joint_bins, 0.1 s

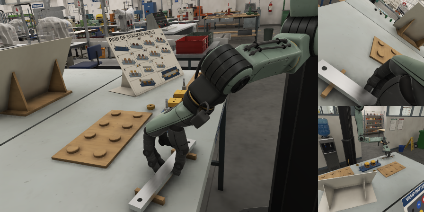R joints -8 -4 98 -35 -82 73, 499 -53 31, 0 0 -100, 45 -90 0, 26, tips 19 33 150, 31 78 151, 8 79 151, -13 48 79. Torso joints 830. Base. Camera 748 337 368, -48 -79 -38, -84 54 -7

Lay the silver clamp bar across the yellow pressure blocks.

128 128 128 128 128 128 25 129 133 125 127 125 126 128 128 125 128 128 126 128 128 128 128
